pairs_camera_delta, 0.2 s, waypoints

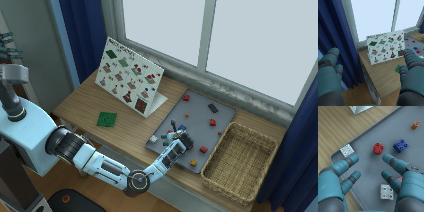R 61 157 1675, -22 3 98, 94 -25 22, 42, tips 19 -29 131, 19 29 131, -19 29 131, -19 -29 131. L -671 -282 1551, 80 -23 55, 54 68 -50, 112, tips 19 66 131, 19 -66 131, -19 -66 131, -19 66 131. Base. Camera 1467, 0 -64 -76

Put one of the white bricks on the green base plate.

R: position x=+0 y=+0 z=+0 grip=+1 thumb thumb_x=+0 thumb_y=+0 thumb_z=+0 index index_x=+0 index_y=+0 index_z=+0 middle middle_x=+0 middle_y=+0 middle_z=+0 ring ring_x=+0 ring_y=+0 ring_z=+0 | L: position x=+0 y=+0 z=+0 | base forward=+0 left=+0 turn_left=+0.0
